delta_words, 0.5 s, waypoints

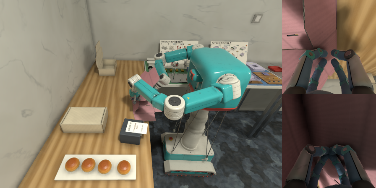R 43 679 907, -67 74 -2, 55 48 -69, 0, tips 0 -7 119, 5 0 118, 0 6 117, -7 0 118. L -22 629 825, 0 90 44, -71 31 -63, 18, tips 0 15 123, 14 0 122, 0 -16 124, -15 0 123. Base. Camera 692, 2 59 81, 100 -3 0

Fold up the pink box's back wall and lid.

R right 1 down 8 tipaway 0 open 5t500496502i505500502m500506504r496500502 L left 50 up 10 near 20 tipaway 11 cw 2 tipleft 3 close 1t500500500i502500501m500500499r500500500 B500500500
